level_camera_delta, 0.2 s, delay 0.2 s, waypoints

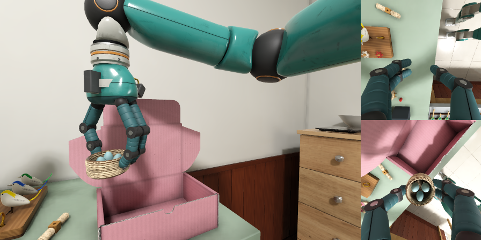R -114 72 284, 0 100 1, 93 0 -37, 49, tips 0 -36 145, 12 29 146, -12 32 146. L -338 68 170, 0 100 0, 44 0 -90, 38, tips 0 28 145, 12 -27 147, -12 -27 147. Base. Head -34 2. Camera 250, 0 4 100, 100 0 0

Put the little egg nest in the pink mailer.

R499499499500500500486t500510498i500494499m500492498 L499500499500500500500t500500500i500500500m500500500 B478467437
